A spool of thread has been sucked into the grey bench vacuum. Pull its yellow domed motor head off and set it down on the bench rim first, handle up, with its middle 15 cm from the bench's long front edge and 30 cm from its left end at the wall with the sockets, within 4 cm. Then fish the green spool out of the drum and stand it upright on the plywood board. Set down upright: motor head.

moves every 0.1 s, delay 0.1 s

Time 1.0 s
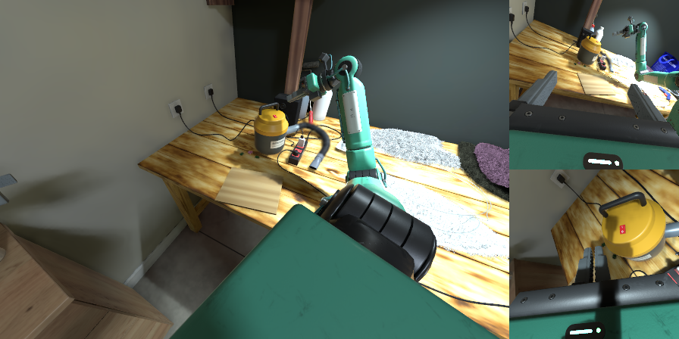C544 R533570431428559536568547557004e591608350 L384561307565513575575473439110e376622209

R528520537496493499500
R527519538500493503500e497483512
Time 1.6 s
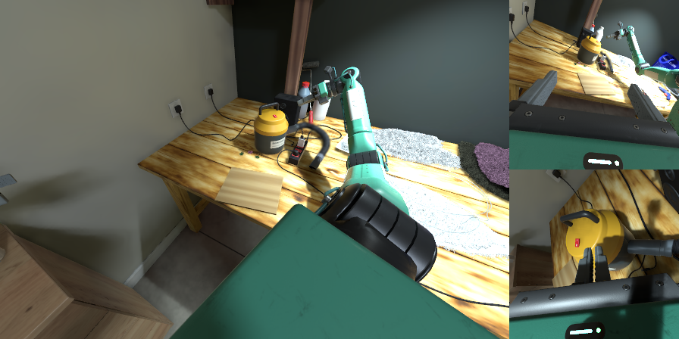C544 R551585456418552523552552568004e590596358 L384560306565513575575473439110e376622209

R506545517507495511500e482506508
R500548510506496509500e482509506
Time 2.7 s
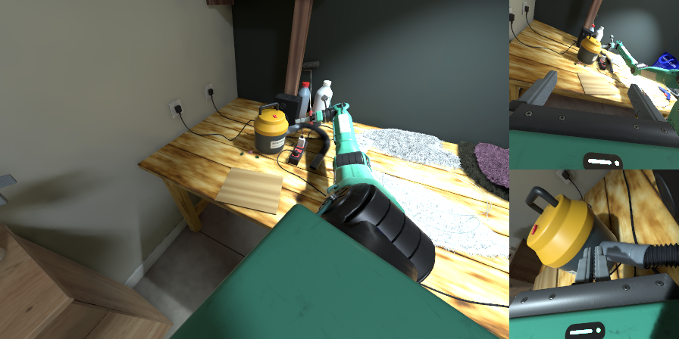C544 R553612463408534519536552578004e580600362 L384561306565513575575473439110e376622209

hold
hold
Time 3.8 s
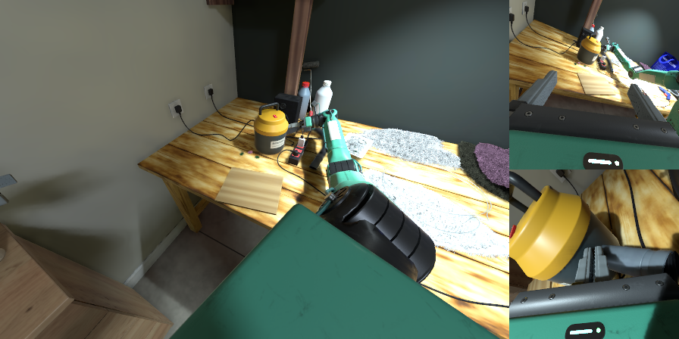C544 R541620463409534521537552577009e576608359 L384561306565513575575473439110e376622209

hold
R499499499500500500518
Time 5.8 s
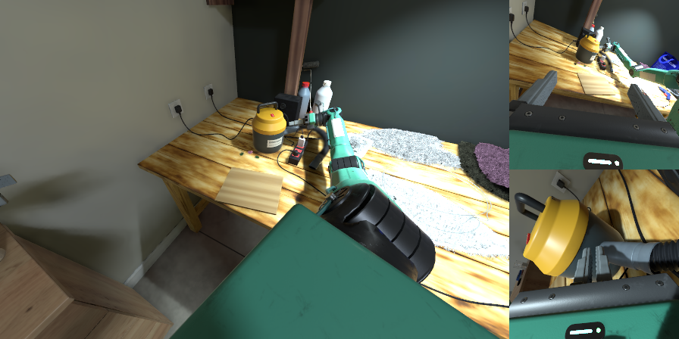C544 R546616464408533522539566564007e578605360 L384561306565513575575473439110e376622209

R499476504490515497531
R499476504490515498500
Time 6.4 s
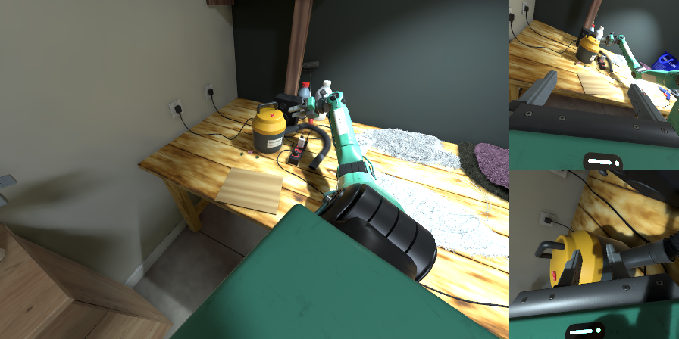C544 R546601468422545543560574530038e585606356 L384561306565513575575473439110e376622209

R497479502490515498500e505491503
R495480501490515498500
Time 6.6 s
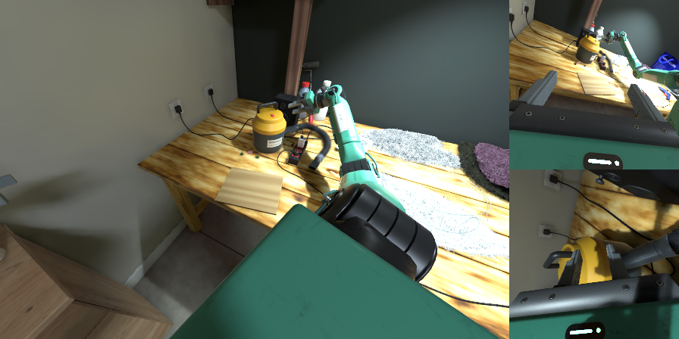C544 R545596469428550548563575517038e587604356 L384561306565513575575473439110e376622209

R494481500490515498500
R493482498490515498500
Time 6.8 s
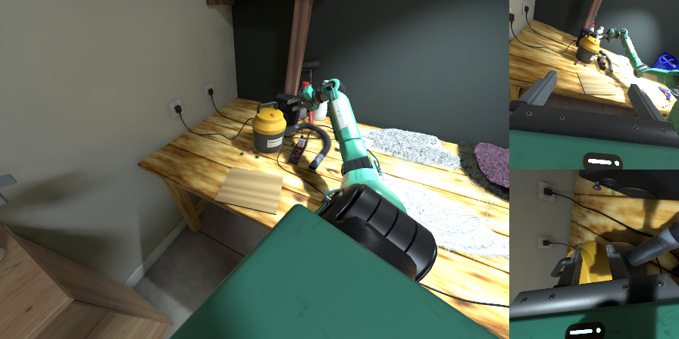C544 R544592470434555552566575504038e588601357 L384561306565513575575473439110e376622209

R491484496489515498500
R489486494489515498500
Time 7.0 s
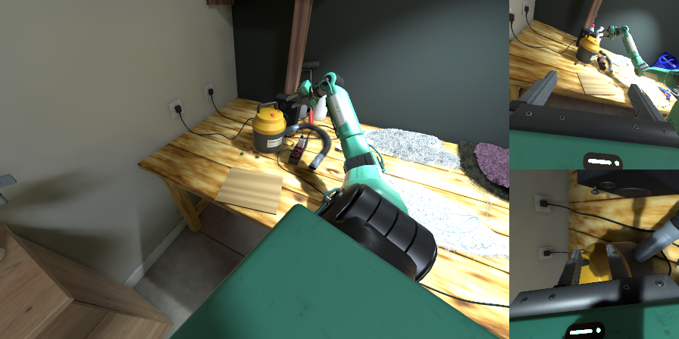C544 R542588470441559555567574491038e589598358 L384561306565513575575473439110e376622209

R487487493489515497500
R484490492490515497500e497484509
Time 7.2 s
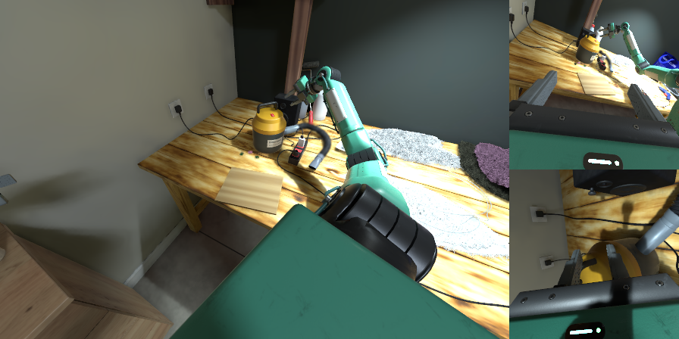C544 R540585469449565556566572477038e590594359 L384561306565513575575473439110e376622209

R483491490490515498500
R480493487490515498500
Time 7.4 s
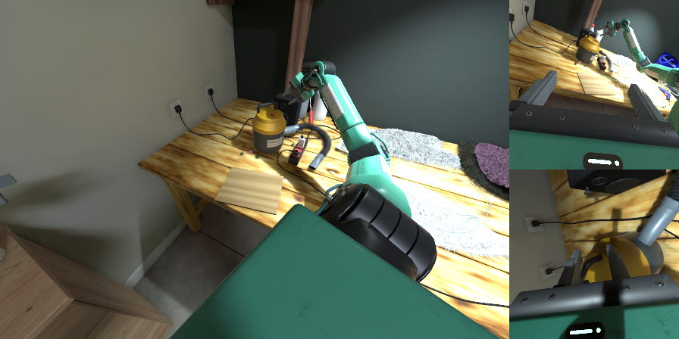C544 R537583468457570557564568464038e590590361 L384561306565513575575473439110e376622209

R479494485490515498500
R477495485490514498500
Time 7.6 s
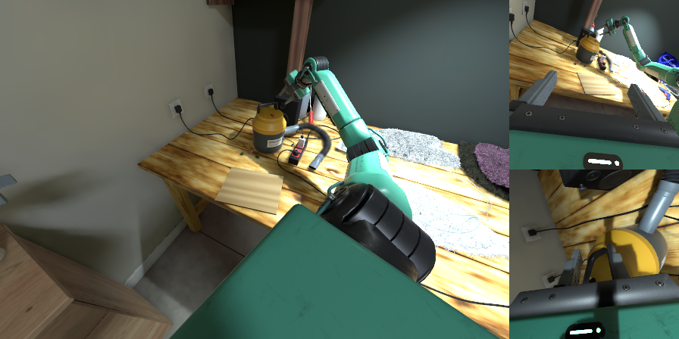C544 R532582465464575556560564452038e589587363 L384561306565513575575473439110e376622209

R476496484489514498500
R475496484490515498500e470500516
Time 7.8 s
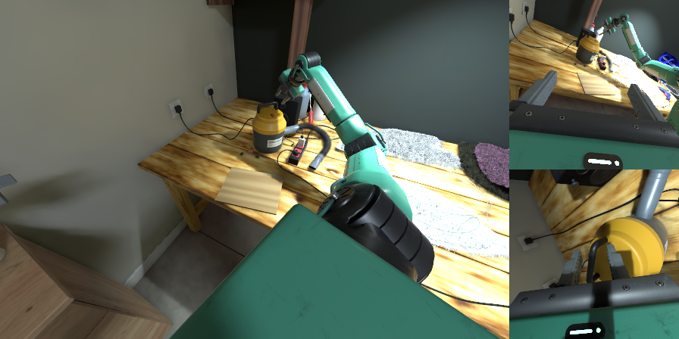C544 R528582462472580554555559441038e587584365 L384561306565513575575473439110e376622209

R477496484491514498500
R481497487492510498500
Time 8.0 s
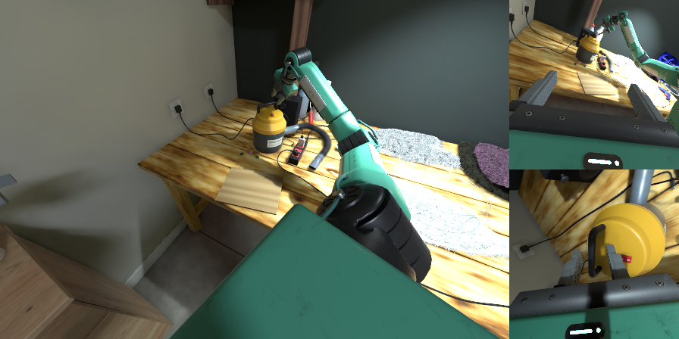C544 R522581459479584550548554430038e581584368 L384561306565513575575473439110e376622209

R488497491495507499500
R494497495498504500500
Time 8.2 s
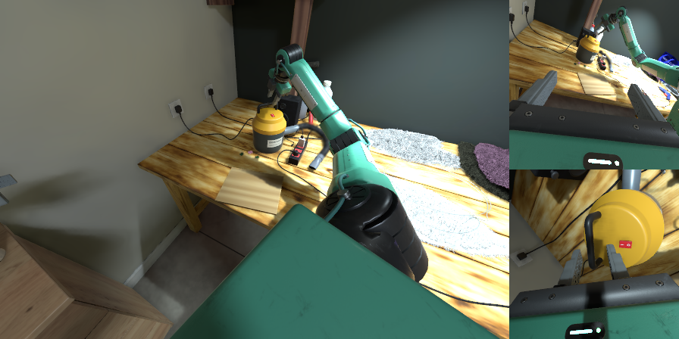C544 R518581457484587546542548423038e576584371 L384561306565513575575473439110e377622209

hold
R501499498
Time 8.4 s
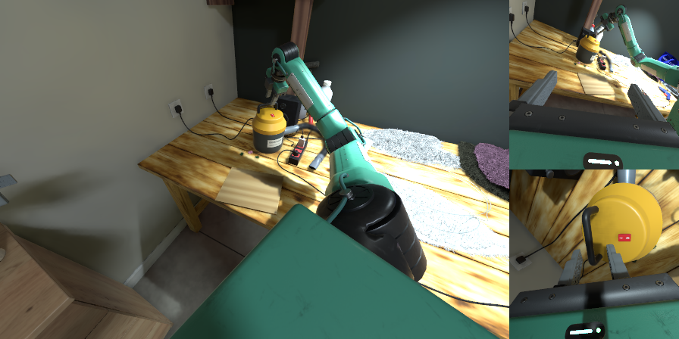C544 R516581456486588545540547421038e574584372 L384561306565513575575473439110e376622209

hold
R500500499
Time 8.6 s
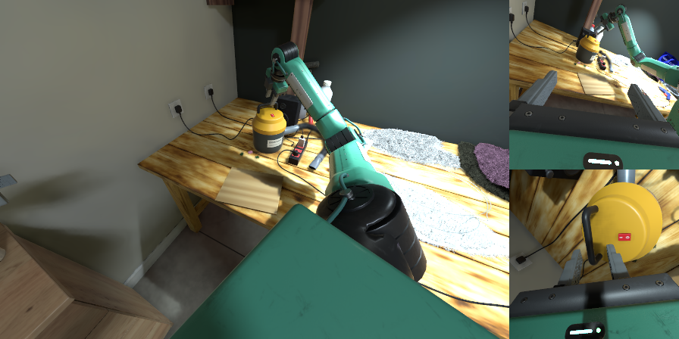C544 R516581456486588545539547421038e573584372 L384561306565513575575473439110e376622209

R498506505499502500500
R496514511499504501500
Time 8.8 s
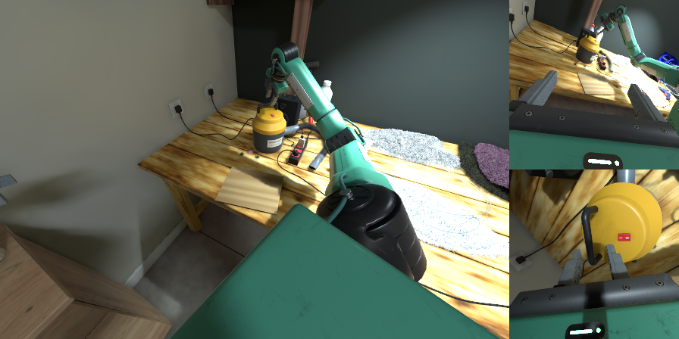C544 R516581456486588545540547421038e574584372 L384561306565513575575473439110e376622209

R494519514500504502500
R494520514500503502500
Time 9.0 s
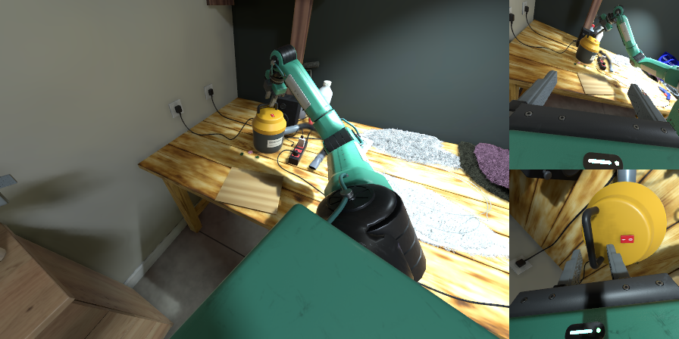C544 R516584458487589545537546419038e571585372 L384561306565513575575473439110e376622209

R496517512
R498513507500501501500
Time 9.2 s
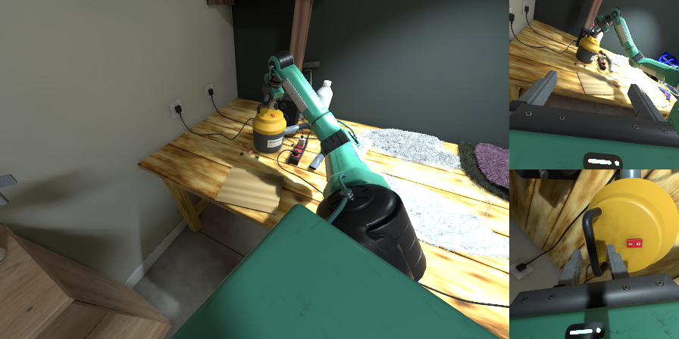C544 R514589462486588545534547418038e570587372 L384561306565513575575473439110e376622209

R499506502
R500501500
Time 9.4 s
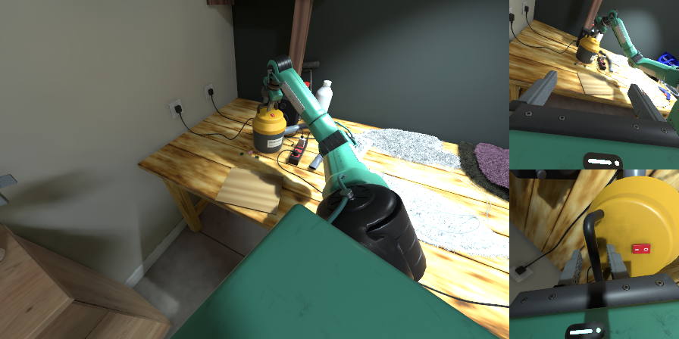C544 R514592464486588545533547418038e569588372 L384561306565513575575473439110e376622209

hold
R500498498500500500462
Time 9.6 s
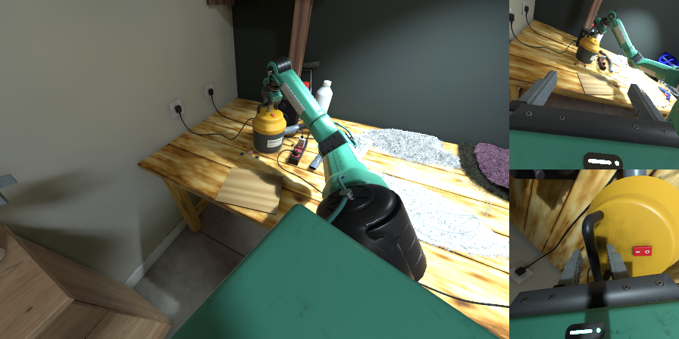C544 R514593464486588545533547418038e568588372 L384561306565513575575473439110e376622209

hold
hold
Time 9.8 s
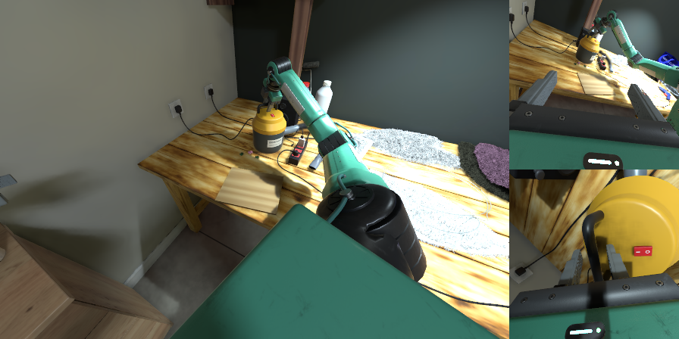C544 R514593464486588545533547418028e568588372 L384561306565513575575473439110e376622209

hold
R500496499
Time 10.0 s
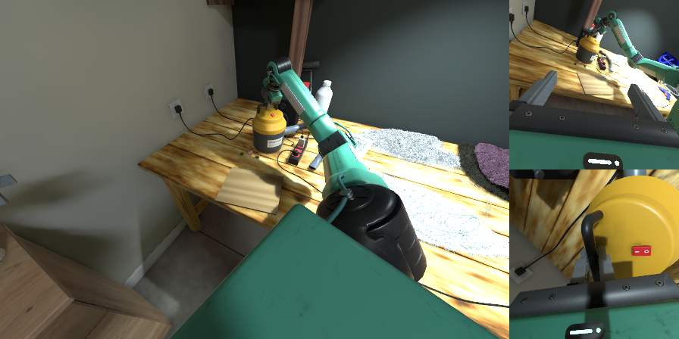C544 R514593464486588545533547418013e568588372 L384561306565513575575473439110e376622209

R500485499
R500471498
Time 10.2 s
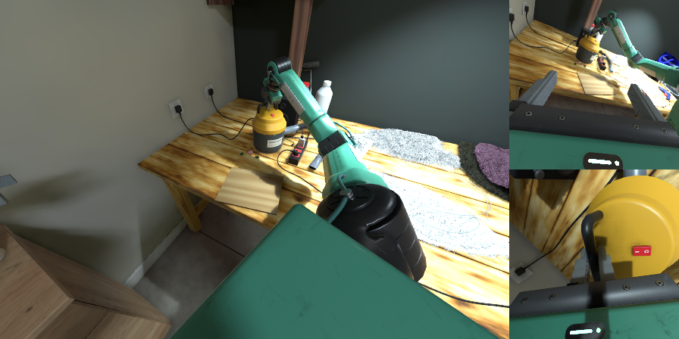C544 R514593464486589544533546418013e568588372 L384561306565513575575473439110e376622209

R499454497501499500500
R495442494
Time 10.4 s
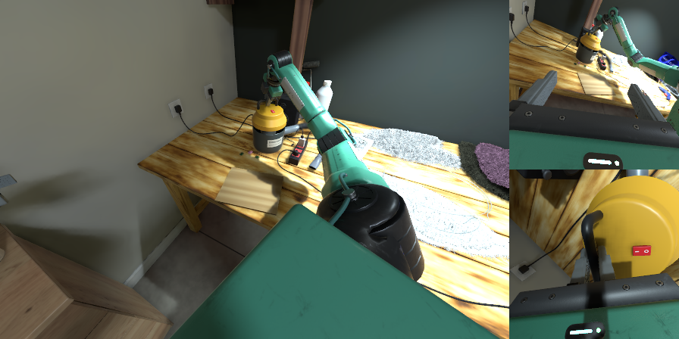C545 R514586464486588545533547418013e567586373 L384561306565513575575472439110e376622208

R481448487500495500500
R466463479500491500500e479484509
